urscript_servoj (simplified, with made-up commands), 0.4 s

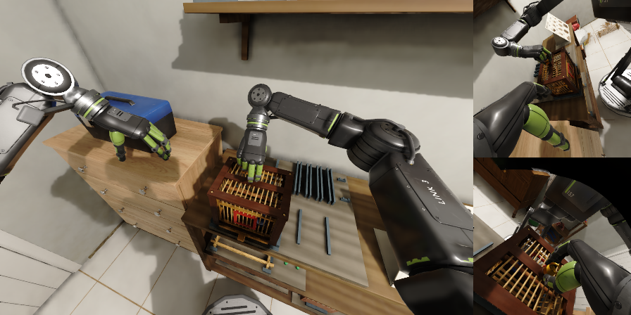R joints 92 22 -85 73 129 -107 -105, 433 -84 1059, -3 4 -100, -96 28 4, 18, tips 16 30 124, 24 62 125, 7 63 125, -10 43 56, -22 42 51. L joints 80 52 -51 92 113 -96 -44, 452 227 1134, 0 0 -100, -1 100 0, 96, tips 15 12 123, 21 -106 124, 4 -106 125, -13 -107 122, -28 -104 102. Torso joints 448. Base. Camera 108 -5 1424, 74 -6 -67, -7 -100 0
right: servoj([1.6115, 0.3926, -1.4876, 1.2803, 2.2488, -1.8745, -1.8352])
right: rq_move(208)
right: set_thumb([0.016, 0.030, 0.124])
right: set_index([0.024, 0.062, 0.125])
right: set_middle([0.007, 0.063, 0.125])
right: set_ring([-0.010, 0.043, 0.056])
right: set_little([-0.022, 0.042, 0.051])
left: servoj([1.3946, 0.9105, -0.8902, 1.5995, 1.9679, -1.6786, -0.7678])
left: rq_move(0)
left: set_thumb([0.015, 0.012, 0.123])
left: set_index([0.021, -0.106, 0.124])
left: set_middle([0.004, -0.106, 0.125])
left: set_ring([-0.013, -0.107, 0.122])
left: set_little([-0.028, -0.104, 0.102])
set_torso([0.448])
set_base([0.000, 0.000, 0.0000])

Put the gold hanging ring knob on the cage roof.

right: servoj([1.5953, 0.4834, -1.4893, 1.3725, 2.2581, -1.7072, -1.6390])
right: rq_move(249)
right: set_thumb([0.017, 0.043, 0.120])
right: set_index([0.022, 0.053, 0.123])
right: set_middle([0.006, 0.057, 0.123])
right: set_little([-0.021, 0.041, 0.052])
left: servoj([1.3881, 0.9123, -0.8915, 1.6020, 1.9654, -1.6735, -0.7713])
set_torso([0.451])
